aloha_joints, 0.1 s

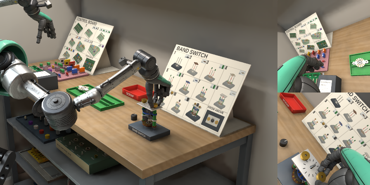R joints -41 60 79 91 84 -80 -21, 317 -673 974, -1 0 -100, 99 -16 -1, 17, tips 18 32 124, 24 62 124, 6 64 125, -10 40 60, -21 39 55. L joints 121 13 -81 90 -105 95 -105, 507 -67 1127, 0 0 -100, -100 0 0, 96, tips 15 12 123, 21 -106 124, 4 -106 125, -13 -107 122, -28 -104 102. Torso joints 211. Base. Camera -989 -1151 1525, 87 36 -34, 39 -92 1
[2.109, 0.224, -1.413, 1.569, -1.837, 1.664, -1.829, 1.00, 0.015, 0.012, 0.123, 0.021, -0.106, 0.124, 0.004, -0.106, 0.125, -0.013, -0.107, 0.122, -0.028, -0.104, 0.102, -0.718, 1.050, 1.386, 1.585, 1.458, -1.389, -0.361, 0.17, 0.018, 0.032, 0.124, 0.024, 0.062, 0.124, 0.006, 0.064, 0.125, -0.010, 0.040, 0.060, -0.021, 0.039, 0.055, 0.211, 0.000, 0.000, 0.000]

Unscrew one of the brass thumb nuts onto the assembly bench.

[2.108, 0.223, -1.414, 1.567, -1.837, 1.663, -1.830, 1.00, 0.015, 0.012, 0.123, 0.021, -0.106, 0.124, 0.004, -0.106, 0.125, -0.013, -0.107, 0.122, -0.028, -0.104, 0.102, -0.787, 1.014, 1.386, 1.785, 1.135, -1.362, 0.287, 0.22, 0.017, 0.030, 0.124, 0.024, 0.066, 0.124, 0.006, 0.066, 0.125, -0.010, 0.040, 0.060, -0.021, 0.039, 0.055, 0.212, 0.000, 0.000, 0.000]
